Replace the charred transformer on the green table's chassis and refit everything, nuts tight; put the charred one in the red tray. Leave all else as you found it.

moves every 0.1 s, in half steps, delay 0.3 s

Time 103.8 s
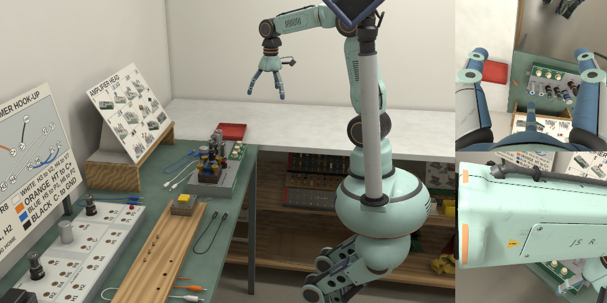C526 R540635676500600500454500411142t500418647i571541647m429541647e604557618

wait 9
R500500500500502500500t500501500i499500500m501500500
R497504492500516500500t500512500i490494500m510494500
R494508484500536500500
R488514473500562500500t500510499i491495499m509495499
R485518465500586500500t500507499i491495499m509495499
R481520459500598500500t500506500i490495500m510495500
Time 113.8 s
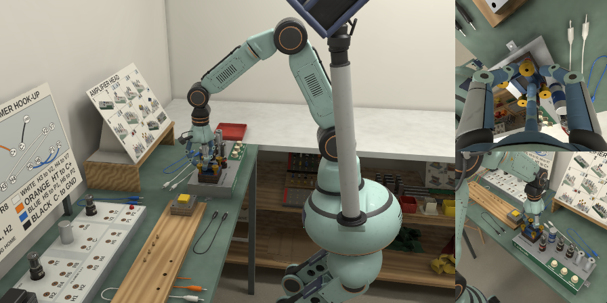C526 R477675593500600500469500595035t500472647i522512647m480513647e547564587

R432502505t500499500i498485498
R459500552t500499500i499496499
R491500573i500499500m514505499
R537502550m514502498
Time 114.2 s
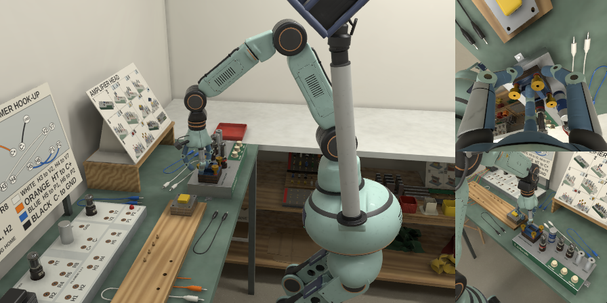C526 R469675585501600500468500595040t500476646i522513646m466507647e543566585

R571500512i500501500m504500499
R571502475t500511497i500501500
R529498441t500509498m499500500
R473502438t500502500
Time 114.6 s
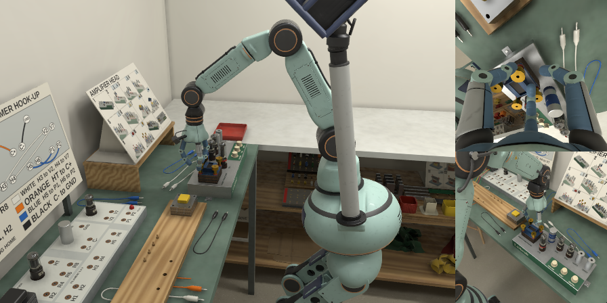C526 R472675594500600499469501595040t500465649i521512646m479513646e544566587

R438502457i499489499
R436502506i498486499
R454498554t500499500i500495500
R495500570i501498500m511502499
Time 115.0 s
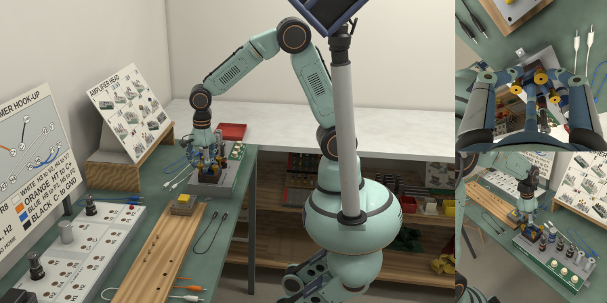C526 R474675585500600500468500595036t500476646i522520647m479513646e549563585

R534502555m513500498
R540500505m504501500
R528502471t500512497m501502500
R504500471t500511497
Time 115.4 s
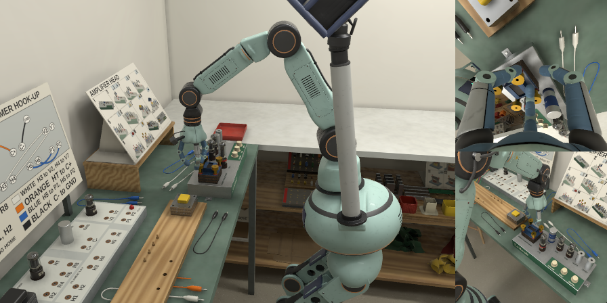C526 R468675594499600499469500595038t500469648i522512647m476511647e542567587

Rt500504499
Rt500500501
Rt500498501
hold
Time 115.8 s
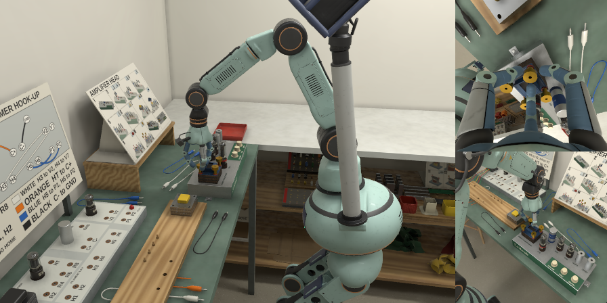C526 R473675590500600500468500595033t500477646i522512647m479512647e546565586

hold
R508500521
R518500532
R529500493
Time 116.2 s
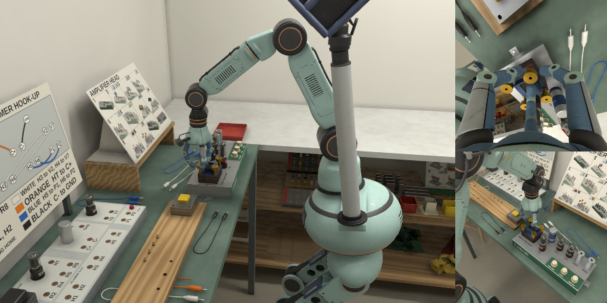C526 R473675590500600500468500595034t500475647i522512647m478512647e546565586

R526498446
R485498441
R447502461i495491498
R437502509i495490498
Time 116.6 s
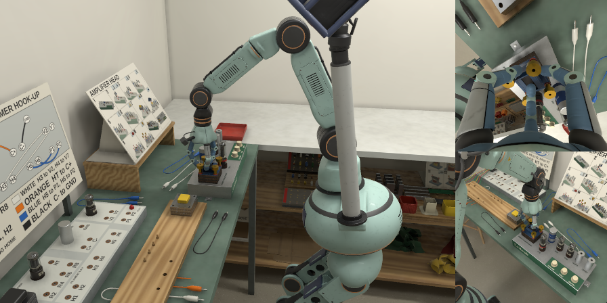C526 R477675590500600500468500595037t500475647i523518647m478512647e549563587

R454500554i498497500
R495500570i500499500m511504499
R538502557m513502498
R567500508m504501499
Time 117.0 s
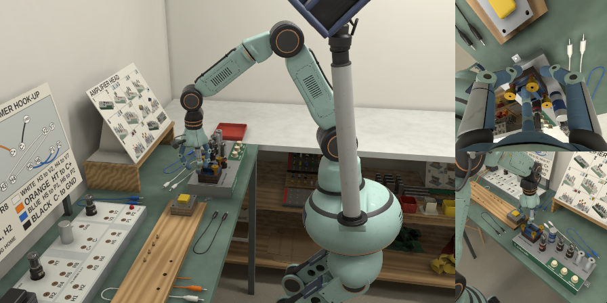C526 R469675587501600500468500595041t500475647i521512646m465505648e543566585

R573502474t500513497
R525498443t500509497m500501500
R475500434t500502499
R440502462t500499500i500490499
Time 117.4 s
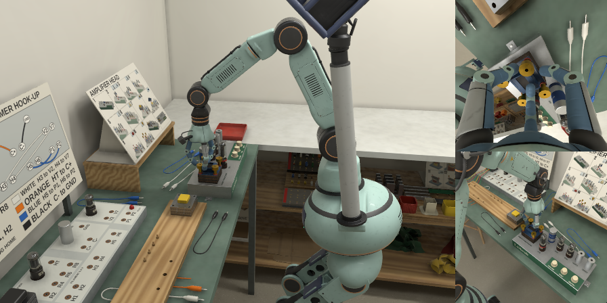C526 R476675593500600500469500595035t500472648i521512646m479512646e547564587

R432502505i498486499
R457500551i500495500
R493500574m513506499
R536502551i501499500m515504498
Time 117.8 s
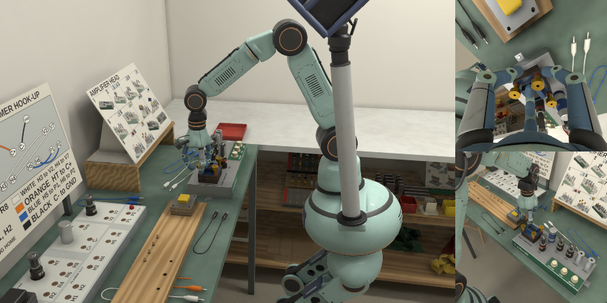C526 R469675585501600500469500595040t500476646i521515647m466506647e543566585

R571500512m504501500
R571502475t500512498
R527498440m499500500
R471502437t500502500
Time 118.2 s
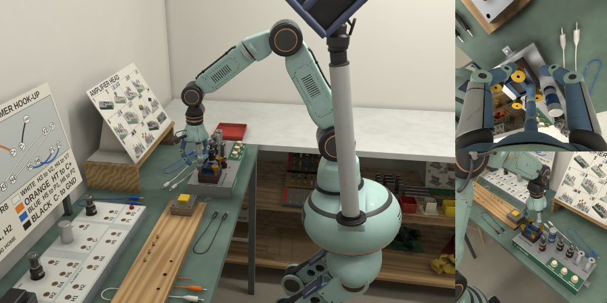C526 R475675594500600500469500595037t500469648i522512647m480513646e548564587

R437502459t500499500i499489499
R438502507i497487498
R455500552i499495499
R495500570i501498500m511503499
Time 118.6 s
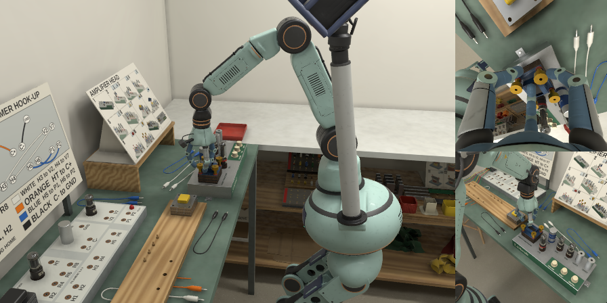C526 R474675585500600500468500595036t500476647i523519648m479513646e549563585

R539500555m512500498
R568500509m504501500
R573502478t500512497m501502500
R513498471t500508498
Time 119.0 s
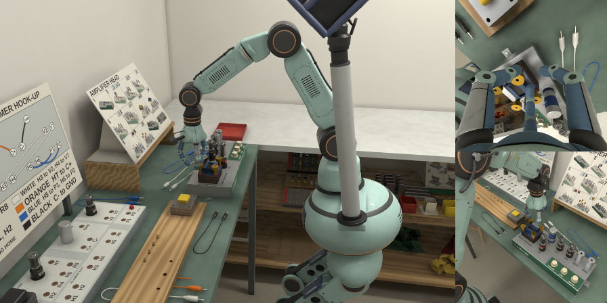C526 R468674594499600499469500595038t500469648i521512646m476511647e543567587

R462502478t500502500
R459502488
Rt500499500i500496500
Ri500499500
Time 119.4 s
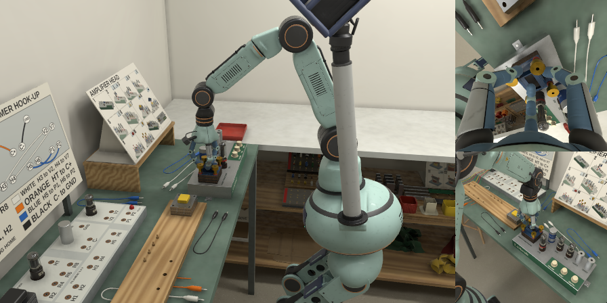C526 R476674591500600500468500595035t500476646i521517647m479512647e550563586

hold
R498502499500506500500t500505500i495498500m504497500
R500502500500544500500t500504500
R502500501500582500500t500504500i495498500m504497500
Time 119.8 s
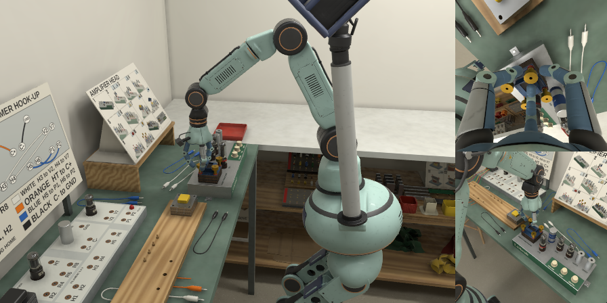C526 R473675590500600500468500595034t500475646i522512647m478513647e546565586

R502500501500600500500t500504500i495497500m505498500
R500500500500596500500t500504500i495497500m505498500
R500500500500560500500t500499500i499499500m505498500
R500500500500512500500t500502499i495498498m503497498
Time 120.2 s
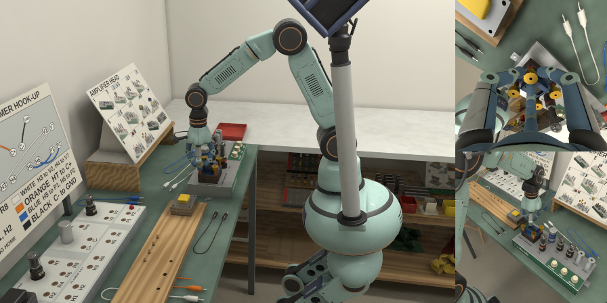C526 R473675590500600500509500600024t500480646i517510647m482510647e546565586

R500502500500456500500t500508497i490495495m508493495
R498502499500412500500t500511496i487493493m510492493
R498500499500392500500i488492493m511492493
R500500500500388500500t500511495i488490492m513492492
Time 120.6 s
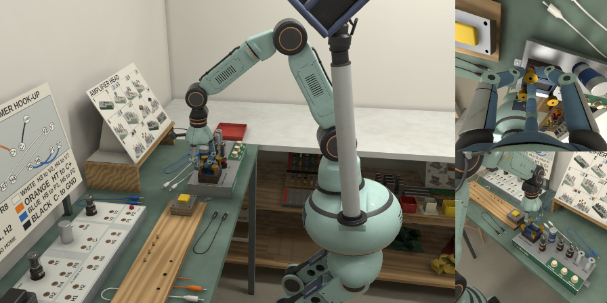C526 R473675590500600500538500593021t500481647i515509647m485509647e546565586

R500500500500390500500t500512494i487489491m515491491
R500500500500388500500i486489491m515491491
R500498500500388500500
R500498500500390500500
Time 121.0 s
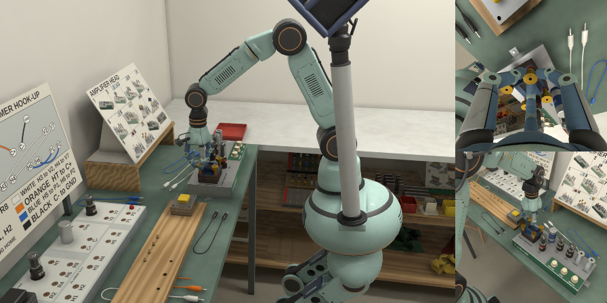C526 R473675590500600500451500587018t500482646i514509646m486508646e546565586

R500498500500390500500
R500498500502388501500
R500498500502388501500
R500498500500390500500
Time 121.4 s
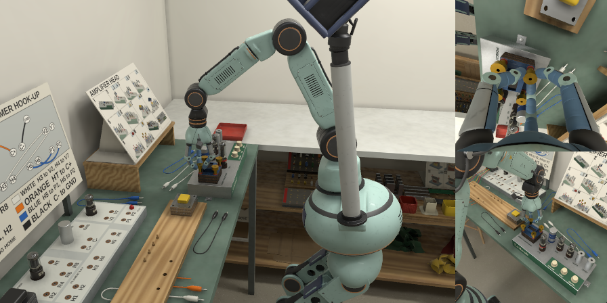C526 R472675590500600500405500531018t500482646i514509646m486508646e546565586

R500500500500388500500
R500500500500390500500
R500498500500390500500t500513494i487489491m514490492
R500498500500388500500
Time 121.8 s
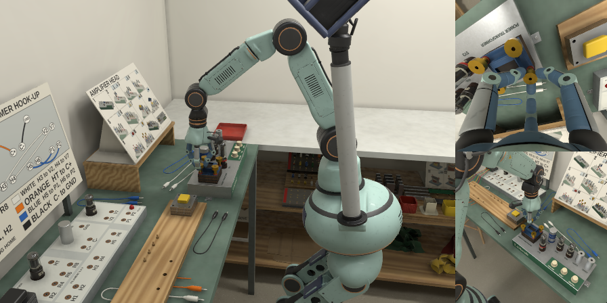C526 R473675589500600500419500441018t500482646i514509646m486508646e546565586

R500498500500388500500
R502500501500390500500
R502500501499390502500
R500500500499388502500
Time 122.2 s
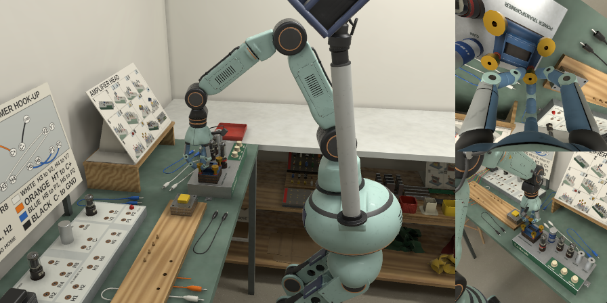C526 R473675589500600500480500402018t500482646i514508646m486508646e546565586

R500498500502390501500
R500496500502396501500
R500496500500430500500
R500496500500468500500
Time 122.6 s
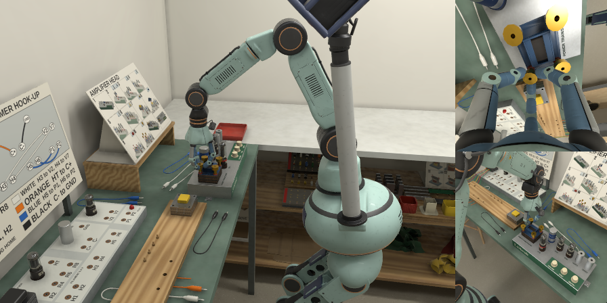C526 R473675589500600499559500420018t500482646i514508646m486508646e546565586

hold
R500498500500498500500i487489492m513489492
hold
hold
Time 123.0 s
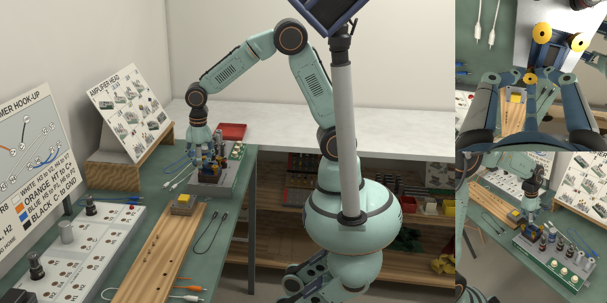C526 R473674589500600500588500453018t500482646i514508646m486508646e547564586

R499486493500506500500
R496474480502514501500
R490480449503538499500
R483492416501564498500
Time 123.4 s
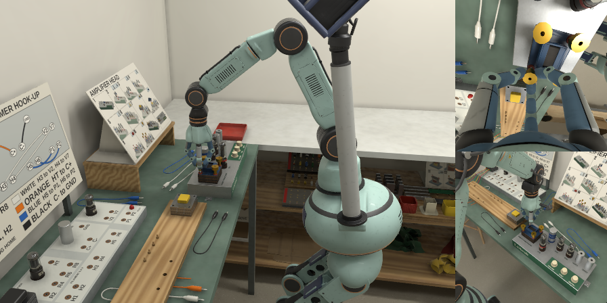C526 R473674589500600500588500452018t500482646i514508646m486508646e547564586

R481500397500578500500
R480502394502582501500
R480500394500582500500
R479500392500584500500
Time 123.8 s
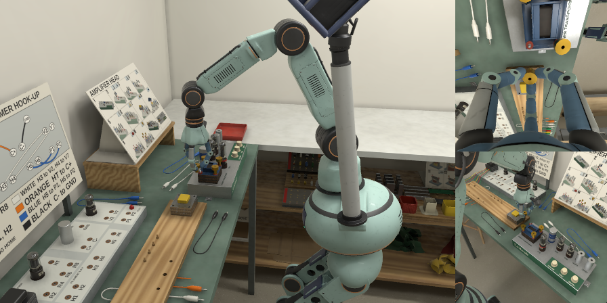C526 R470670576501600501566500425018t500481646i514508646m486508646e546564583

R480500392499582502500
R480500392501582503500
R480502394501582503500t500514493i488489493m512489493
R480510394499582502500
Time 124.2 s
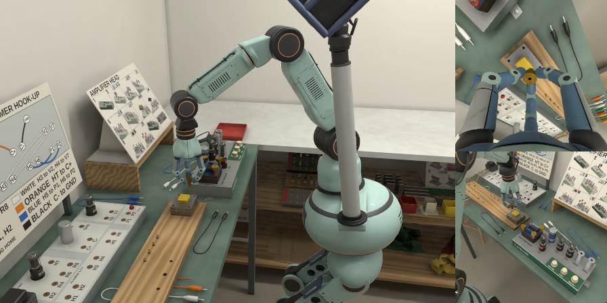C526 R466670552501600503510503401018t500481646i514508646m486508646e540568575

R482532409500572500500
R485560425500558500500
R491584457499534502500
R498590486499512502500
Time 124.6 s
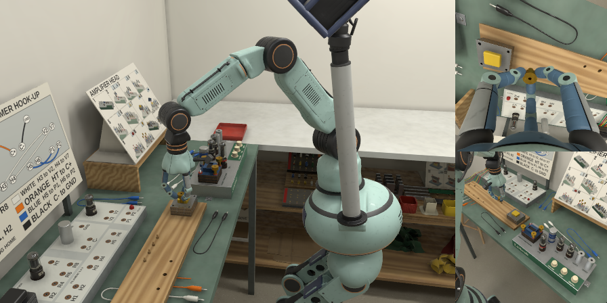C526 R461673527502600504447504416018t500481646i514507646m486508646e531576562

R499572502
R498548504
R501524503
R502506501
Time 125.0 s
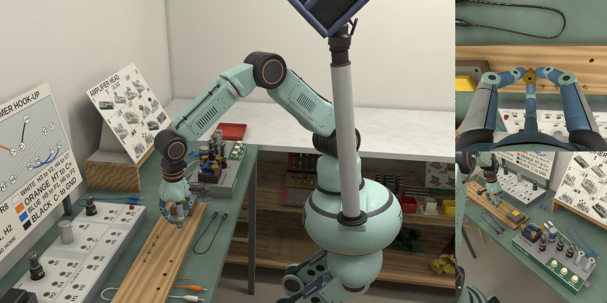C526 R460689521502600504434505425018t500481646i514507646m486508646e525583557

hold
R500502500
Rt500511495i491492495m509492495
Rt500504498i497497498m503497498
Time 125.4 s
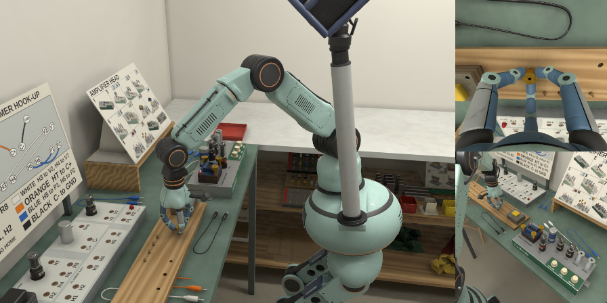C526 R460694522501600504434504425018t500481646i514507646m486508646e523585556

Rt500499500i501501500m499501500
Rt500497500i503502500m497502500
Rt500495500i504502500m496502500
Rt500494500i507504500m494504500
Rt500498500i505503500
hold
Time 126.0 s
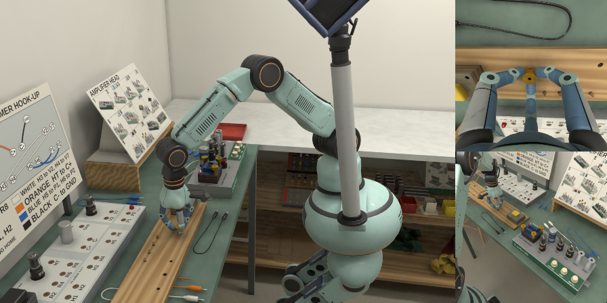C526 R460694522502600504434504425022t500479647i516508646m484509646e523585556

Rt500501500
Ri500501500
R500496500
R500482500
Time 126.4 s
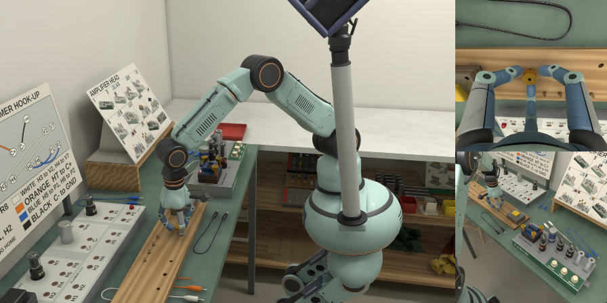C526 R460694522502600504434504425034t500475647i522512646m479512646e523585556

R500460500
R503432503497504501500
R506412511497510501500
R516416538499534502500
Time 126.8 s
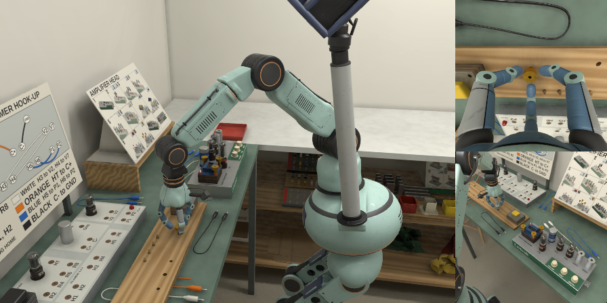C526 R460691522502600504434504425034t500475647i521512646m478513646e524584556

R525430566499560502500
R533460587500580500500
R539486599500590500500
R541498604500596500500
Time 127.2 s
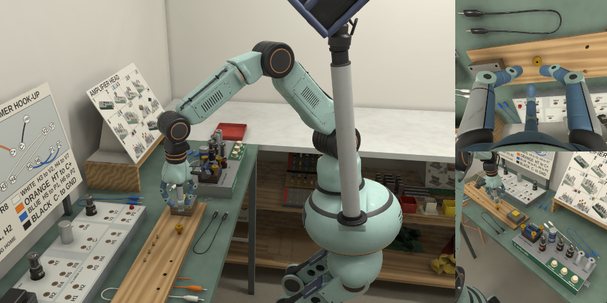C526 R462674527500600502422502438034t500475647i521512646m478513646e531576562

R540500601499594502500
R541500604500596500500
R541500604500594500500
R541500604500596500500
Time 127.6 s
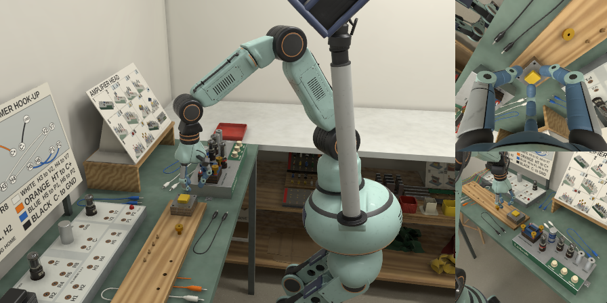C526 R472670551500600501401500510034t500475647i521512646m478513646e544565575

R542500602500594500500
R539502599501592498500
R536508591501584498500
R521520556503552499500
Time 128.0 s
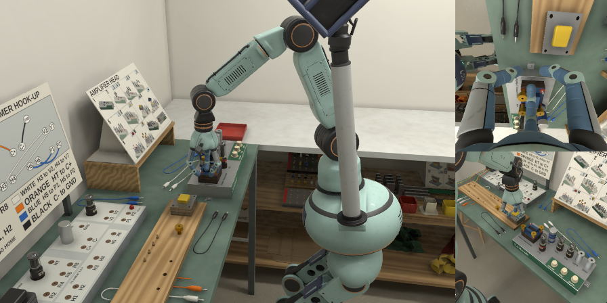C526 R481670574500600499432500573034t500475647i521512646m478513646e554561583

R508530521503522499500
R501524503
hold
hold
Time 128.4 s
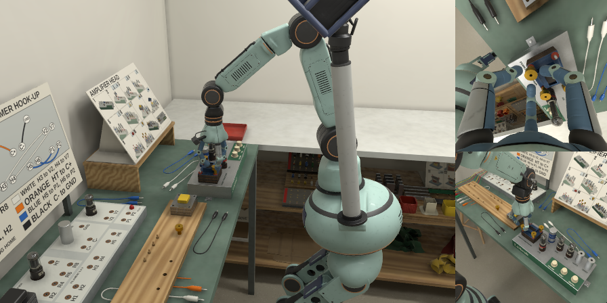C526 R486673587500600500467500595034t500475647i521512646m478513646e558560585

hold
R508500521
R518500532
R527498493
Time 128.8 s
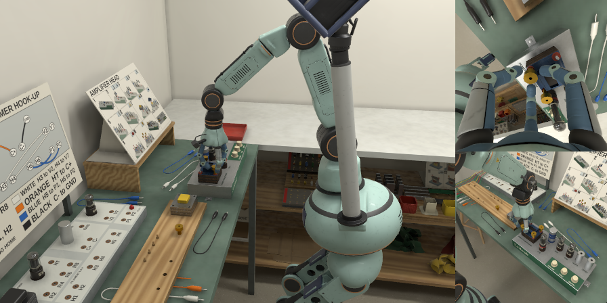C526 R486675587500600500468500595034t500475647i521512646m478513646e556560585

R526498446
R488500440
R447502461i495491499
R437502509i494489498
